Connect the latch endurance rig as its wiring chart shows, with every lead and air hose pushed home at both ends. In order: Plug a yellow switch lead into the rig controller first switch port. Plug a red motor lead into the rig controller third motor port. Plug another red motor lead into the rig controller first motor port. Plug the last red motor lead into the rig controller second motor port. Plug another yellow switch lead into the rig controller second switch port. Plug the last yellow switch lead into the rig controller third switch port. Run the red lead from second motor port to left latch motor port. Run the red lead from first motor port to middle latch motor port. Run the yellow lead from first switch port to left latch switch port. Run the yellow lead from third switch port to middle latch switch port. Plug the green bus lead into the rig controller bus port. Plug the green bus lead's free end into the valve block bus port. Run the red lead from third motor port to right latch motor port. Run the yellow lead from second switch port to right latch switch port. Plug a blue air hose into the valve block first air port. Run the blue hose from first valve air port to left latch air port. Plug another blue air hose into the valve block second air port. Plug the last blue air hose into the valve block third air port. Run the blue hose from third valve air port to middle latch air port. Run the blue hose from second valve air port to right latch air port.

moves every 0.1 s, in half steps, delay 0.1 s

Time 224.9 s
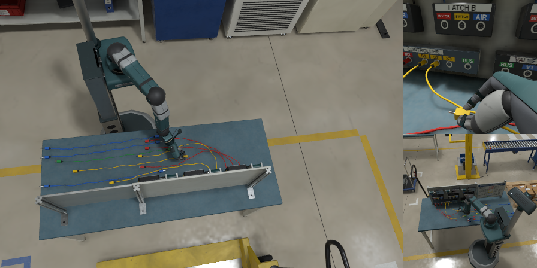C568 R525966395564577499501498400001t515535624i516559626m507545564e481841434

R509466492531530477500
R513468491534532477500
R517472489534532477500i502484494
R520476487534532477500
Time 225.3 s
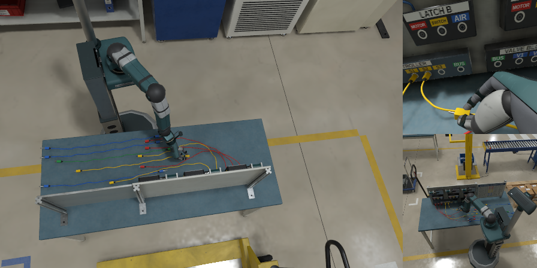C568 R528959393575566500482522404001t515535624i516559626m507545563e481835435

R523480484535534479500t502518494i503482493
R526482484535534479500
R529486484533534480500t503522492i504479491
R530490483532534482500t503525490i504475489
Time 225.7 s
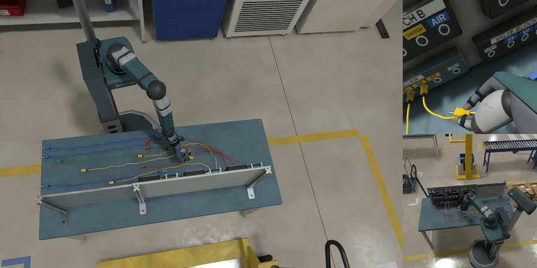C568 R534954390585553495465548420001t515536624i517559626m507545562e481830437

R533492480532536482500t503528488i501472486
R536494480532536482500t507530486i499469483
R536496480532536482500t510533483i505466481
R535498482530538483500i506467482
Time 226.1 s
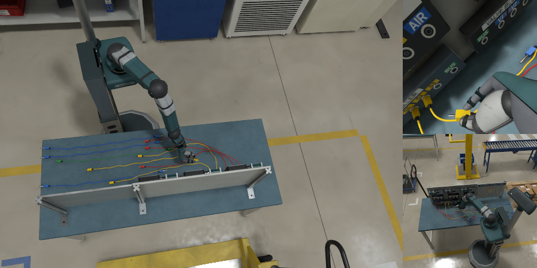C568 R542952386589543484456570445000t511537624i517558625m507545562e483830438

R533504483532538484500
R530508486530538486500t510533483
R526516487530540486500
R523526487529540487500
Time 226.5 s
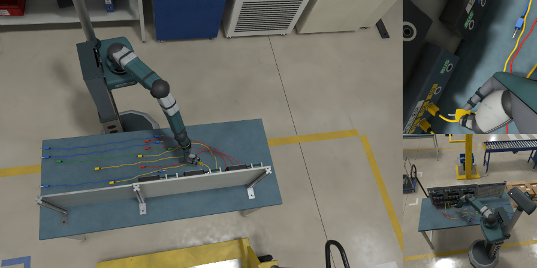C568 R548953382587538468453585475000t513537624i516558625m507545562e486833440

R519536477526538490500t509530485i506470484
R516538464522534491500t508529487i505472486
R512532454512524495500t506524490i504476489
R509520454506512497500t505528488i505473487
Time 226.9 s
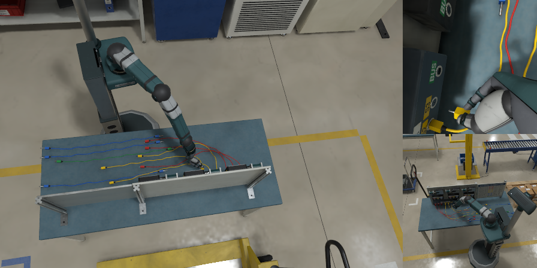C568 R552961375579539452457590503001t517536624i516558625m507545562e487843440

R504510472t504531485i505470484
Rt504529486i504471485
Rt503522491i504478491m500500499
R500498500500500500500t502516494i503485494
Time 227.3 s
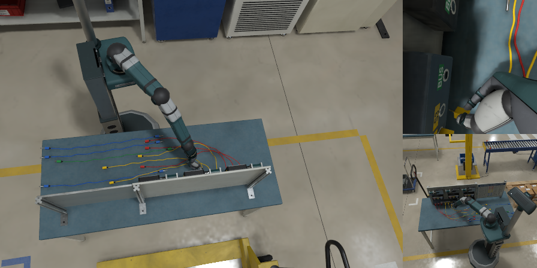C568 R553963370577539450458590505001t518536624i516558625m507545562e486850439

Rt501516494
Ri503484494m500500501
R499500501t500515495
hold
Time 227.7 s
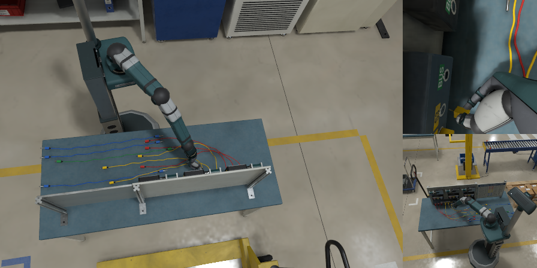C568 R553962370577539450458590505001t518536624i516559626m507545562e486850439

hold
R502502490489494497500
R504504480480488494500
R504504478485490495500t501518493i503482493
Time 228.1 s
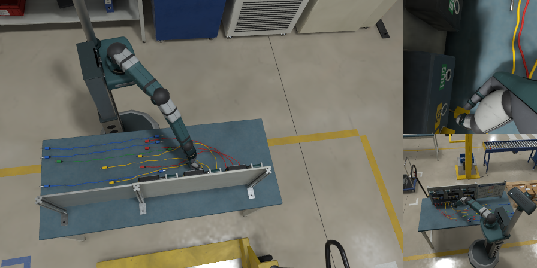C568 R553963369579536451459591500001t518536624i516559625m507545563e486850439

R504500480t500517494i502483494
R503500489499500501500t500516495
R502498493500500500500t501517494i503482493
Rt502521492i504478491
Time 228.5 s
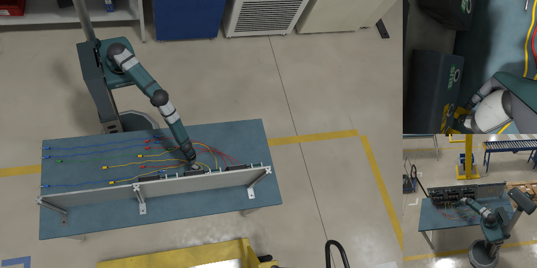C568 R554963366581533452460591494001t516536624i516559626m507545563e485854438

R502498496t503524490i505474488
R503496494501500501500t504529487i506470485
R505492487511500512500t504532484i507467482
R506488480520500519500t504533483i507466481
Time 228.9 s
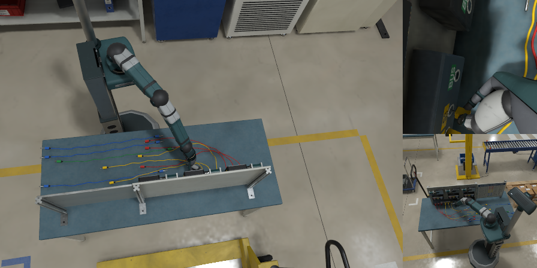C568 R554963366581535452458591495000t516536624i516559625m507545563e485854438

R508488473520500519500
R508488471515500516500
R507490475508500509500
Rt509530485
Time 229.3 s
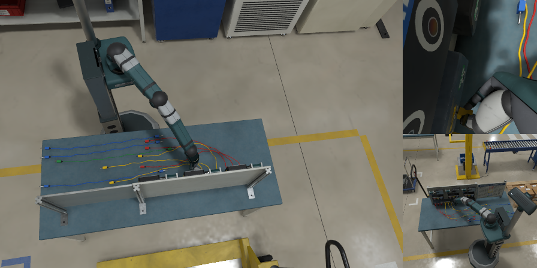C568 R554962363575551458447584507000t511539623i516560626m507545563e484858438

hold
hold
hold
R502498496t511530485
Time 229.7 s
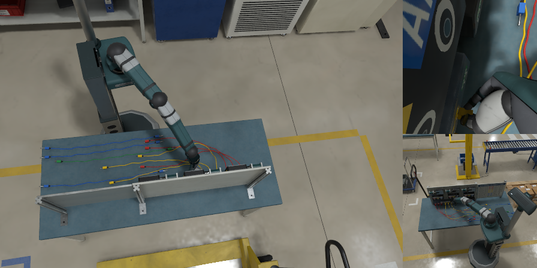C568 R554962362575552458446584507000t511538623i516560626m507545563e483860438

R500500500500500500500t508523490i505473488
Rt502508497i501490497
Rt499500500i500501500
Rt500498500i500504500
Rt500496500i500505500
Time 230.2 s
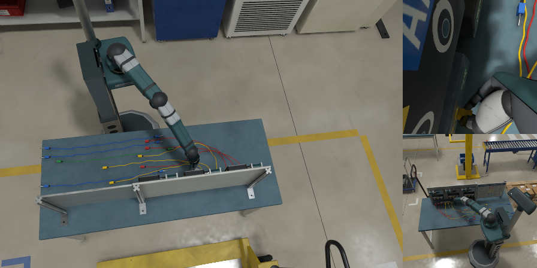C568 R554962362575552458446584507001t511536623i515561626m507545563e484859438

R500500500t503492500i500506499m500498503
Rt503492501i499503500m500499503
Rt503495501m500499507
Ri500499500m500500508
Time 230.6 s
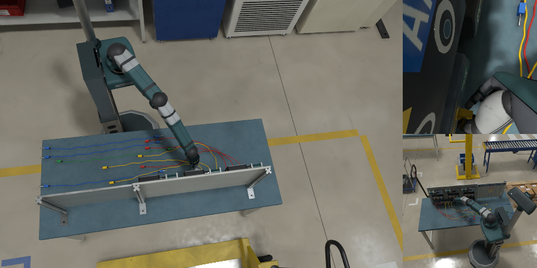C568 R554962362575552458446584507011t513530624i515567625m507544565e483859437

Rt501500500
Rm499500504
hold
hold
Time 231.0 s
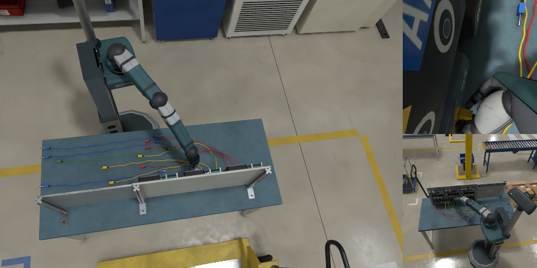C568 R554962362575552458446584507012t514528624i515566625m506543573e484859438

R481486515m500500501
R458470528
R441454533494490503500t501506499i500494499m500501500
R431450534488480505500t501502500i500498500m500501500
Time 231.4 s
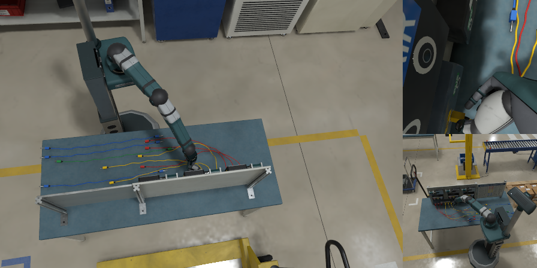C568 R549958366575552458446584506011t515528624i515566625m506543574e484849437

R417460530484470509500t501507499i501494499m500500499
R404478529480462513500t500498500i500501500m500500501
R397492530475460515500t500498501
R394498530475462515500
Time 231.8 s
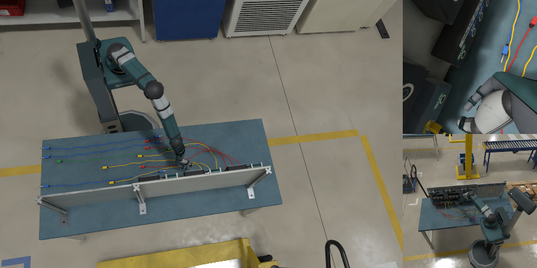C568 R531951373580552469441579482006t515532624i516562625m506544574e478828435

R394500530477466516500
R395498528477466519500
R397498530477468519500
R395500531476468522500
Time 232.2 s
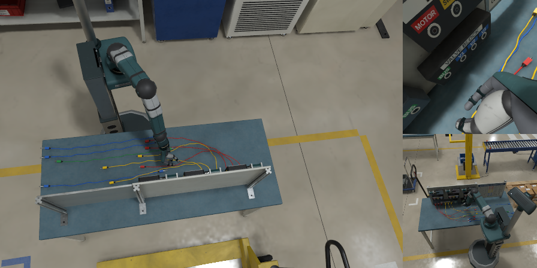C568 R508950380579558480441565453009t515530625i516564625m506544575e470820431

R395500531476470522500
R400498530478472523500
R411498527479476522500
R425500522484480521500
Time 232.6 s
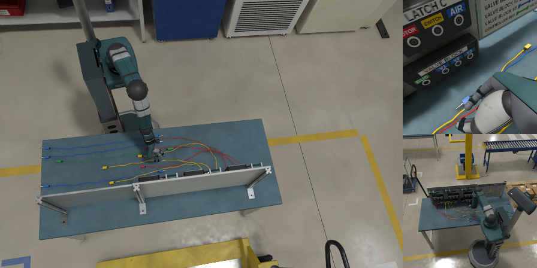C568 R486950387572568486444546431009t515530625i516564625m506544575e460816427

R457500512
R486500505
R500500500499500501500
hold
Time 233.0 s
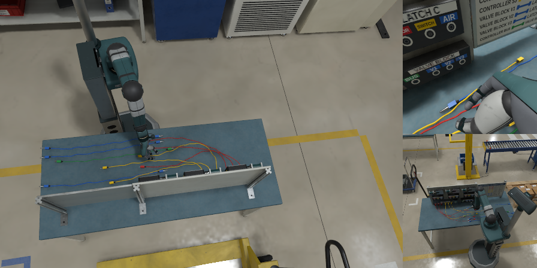C568 R479950390568572487446538425009t515530625i516564625m506544575e455816425

R500500500500500500500
hold
R500500500 B505500495
B515500487
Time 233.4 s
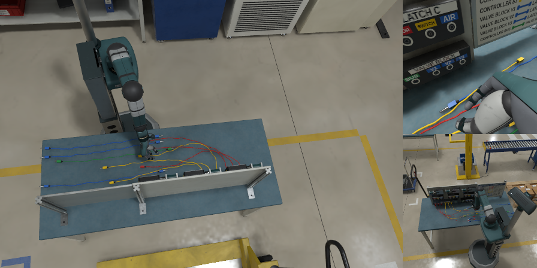C568 R479951390568572487446538425009t515530625i516564625m506544575e455816425

B526499478
B537499469
R503500500 B546499462
B554498456
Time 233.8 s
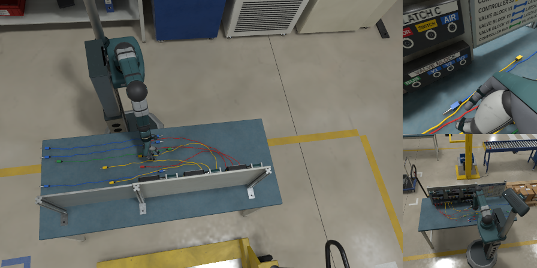C568 R483950388567572482441538429009t515530625i516564625m506544575e460816425

R500500500 B560497449
B565497445
B567497444
B569496442
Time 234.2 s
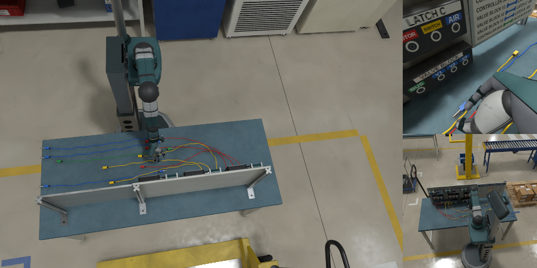C568 R491950385564572472430538439009t515530625i516564625m506544575e474816425

R499500499 B568496442
B565496445
B561497450
B556497455
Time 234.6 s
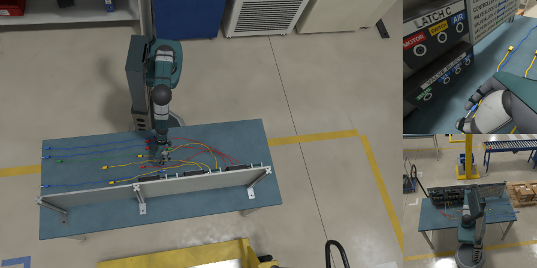C568 R498950379558572462421538452009t515530625i516564625m506544575e489816422

B548498460
B539498467
R497500500 B529499477
B519499486
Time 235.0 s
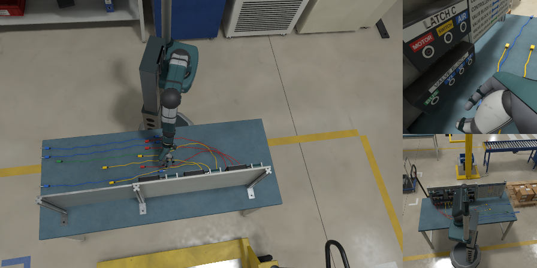C568 R504950375553572455416538461009t515530625i516564625m506544575e499816418

R500500500
hold
hold
R499500501
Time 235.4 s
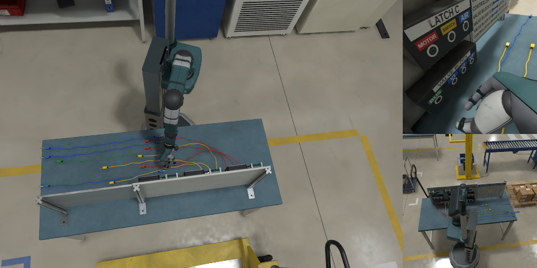C568 R505951374553572455416538462009t515530625i516564625m506544575e503816417

hold
hold
hold
R487504515499486514500
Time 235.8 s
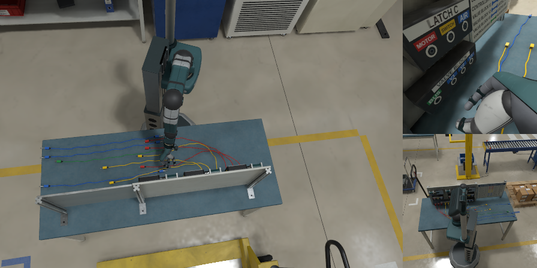C568 R505951374552572455415538462009t515530625i516564625m506544575e502816417

R475506529497470530500
R469508537497464538500
R469510540497464538500
R470510538498464540500
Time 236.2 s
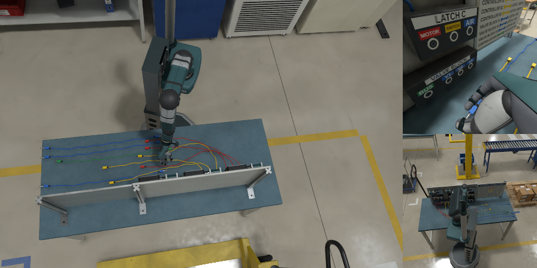C568 R499952381545582464419519445009t515530625i516564625m506544575e498817417

R472510537501464540500
R472510537501466540500
R472510537501466540500
R472510537503468541500
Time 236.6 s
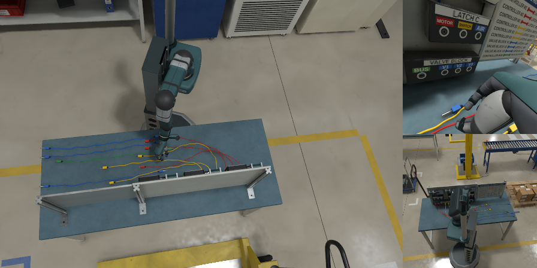C568 R493955389527592473434498425009t515530625i516564625m506544575e493820418

R473512538503468541500
R473512538504468543500
R473512538504468543500
R473510538505470544500
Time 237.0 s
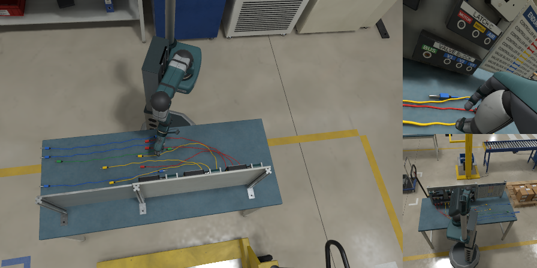C568 R486957397503598480456483412009t515530625i516564625m506544575e488824418

R472512537507470543500
R472512537507472543500
R473514538508472544500
R473514538508472544500
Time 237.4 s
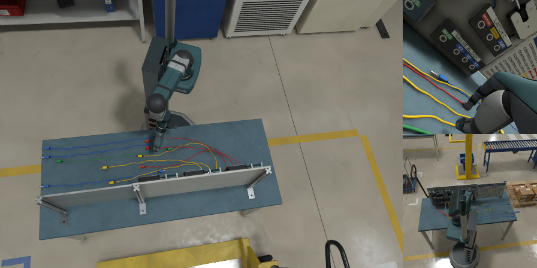C568 R479960405476595482483477404009t515530625i516564625m506544575e483830418

R473514538509474546500
R471514540509474546500
R471514540512476546500
R471516540512478546500
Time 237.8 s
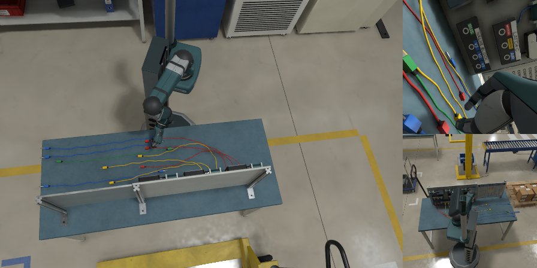C568 R472962414449584481509483402009t515530625i516564625m506544575e478839419

R471516540514478547500
R473516538515480546500
R475514534514482542500
R482508522509490527500
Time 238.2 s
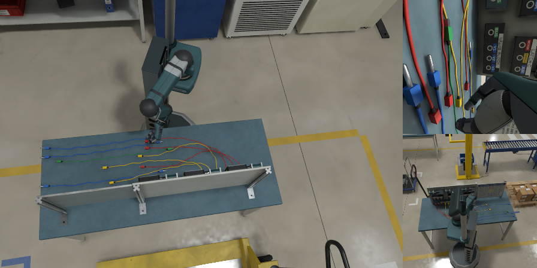C568 R466965422427566479527500404009t515530625i516564625m506544575e473849421

hold
hold
hold
Rt500506500i500497501
hold
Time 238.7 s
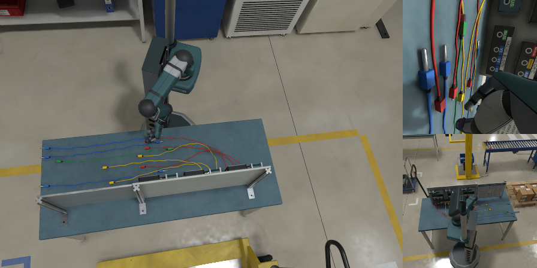C568 R464965423423560479530504405009t515530625i516564625m506544575e471853422

Rt500506499i500496500
Rt500502499
Rt500509497i501491497m500500499
Rt500502500i500496500m500500499
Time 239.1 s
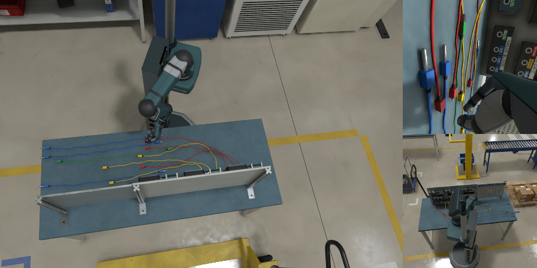C568 R464965423423560479530504405001t515536624i516560626m506544575e471853422

Rt501509497i502490497m500500498
Rt503519492i504480491m500500497
Rt500502499i500497499m500500501
Rt500498501i500501501m500500498
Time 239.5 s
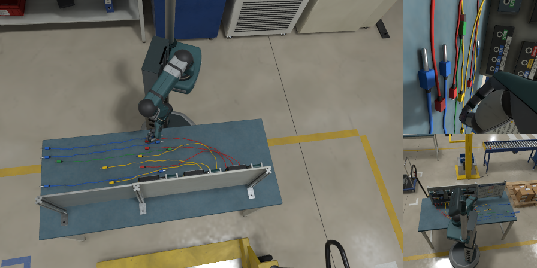C568 R464965423423560479530504405000t516542622i517552624m506544572e471853422

Rt499494502i499506502m500500502
Rt500500501i500499500m500500501
R508508503500498500500t500498501i500502501m500500502
R524522508500494500500
R528534510500492500500
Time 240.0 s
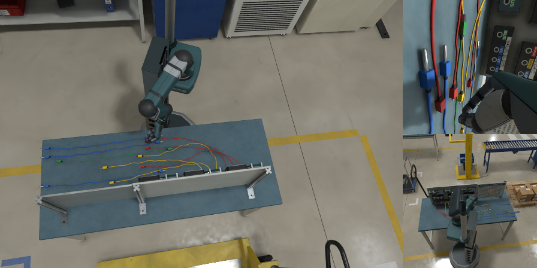C568 R465966424423560478530504405000t515539624i516554625m506544574e471853422

R520540506
R511534503
R504518502
hold
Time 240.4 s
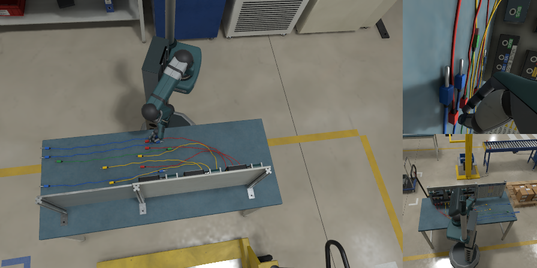C568 R469973425424560476534504406000t515538624i516556626m506544574e475862422

hold
R500498497t500494500i499505499
R500500497t500490500i499509499
R501510499i499509500
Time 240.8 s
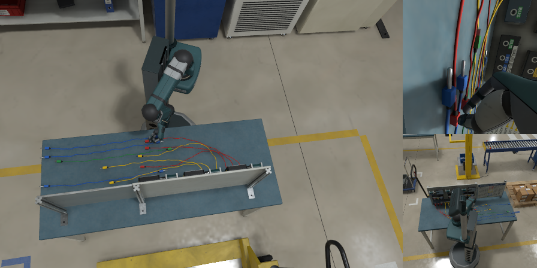C568 R469974425424560475534504406001t515535624i516558625m506544574e475863422

R500520500
R493520498
R485514495501502501500
R480508494501504499500
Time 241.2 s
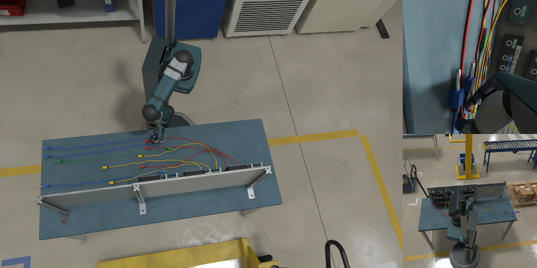C568 R468977424424560476533504406011t515528624i515565625m506544574e475865422

R476506492501506499500
R480504494t500505500i500495500
hold
Rt500505500i501495500
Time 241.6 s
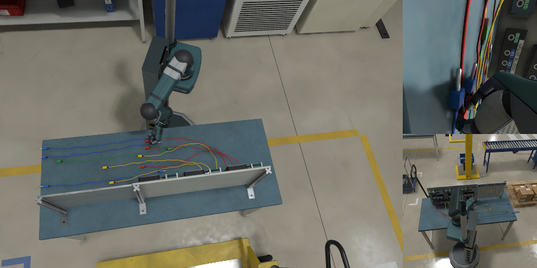C568 R465977423423560478531505405008t515530624i515563626m506544574e472864423

Rt500504500i501494500
Rt500504500i501494500
Rt500504500i501493499
R496506501t500505498i501491497
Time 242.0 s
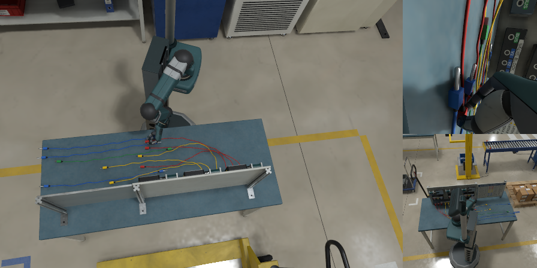C568 R465977423423560478531504405003t515534625i515561627m506544574e472864423

Rt501516494i503480493m500500498
Rt503526489i506471487m500500497
Rt503528488i506468485m500500497
R497502503m500500497
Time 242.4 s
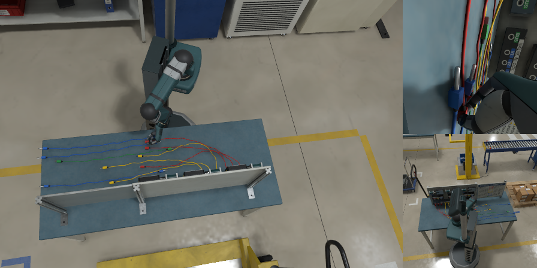C568 R465977423423560478530504405000t515537624i515560626m506544572e472864423

R497484503m500500497
R497464503m500500497
R497450500m500500497
R500448500
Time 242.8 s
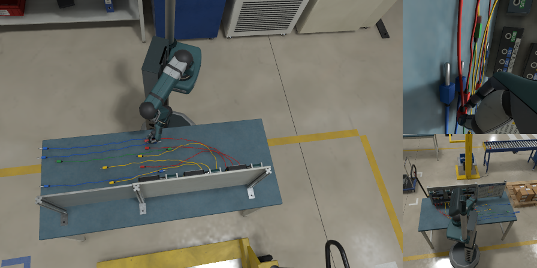C568 R464972423423560479530505405000t515536624i516559626m506544568e472860423

R500466500m500500497
hold
Rm500500497
hold
R500498497501500499500t505531486i506467483m500501498
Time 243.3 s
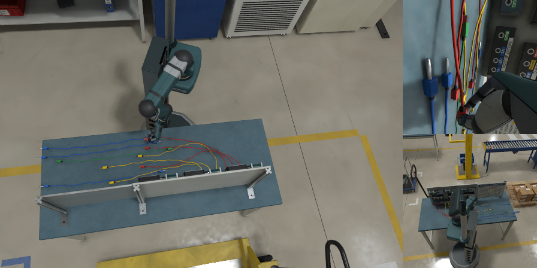C568 R465966423423560479530505405000t514536624i516558626m506544565e471853422

R500486489516498491500t505533483i506465480
R505472479533494483500t505534483i507464480
R510460475543492479500
R515452472548490478500
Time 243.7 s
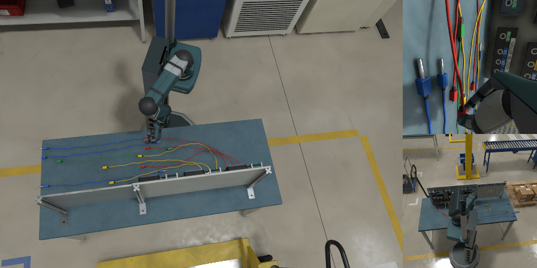C568 R465964421427567484533514407000t514537624i516558626m506545563e473842421

R524442473548488478500
R532432473548486478500
R546418476545482481500
R557408480540478485500
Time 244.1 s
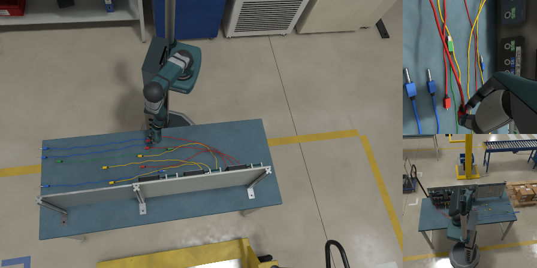C568 R470953416439579503545538419000t514537624i516558626m506545563e481811426

R564404487532476490500
R568406492521476494500
R575412496513474496500
R582418498510472499500
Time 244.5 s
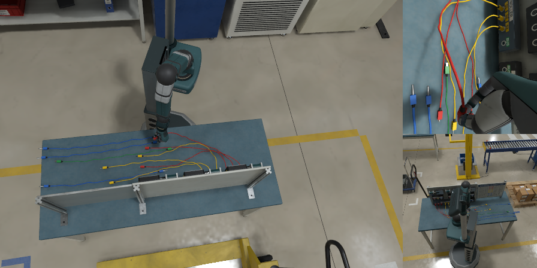C568 R482934414444582511560550438000t514537624i516558626m506545563e496788436

R592430500507468499500
R599440498506464500500
R605448496503462500500
R608454493503462500500
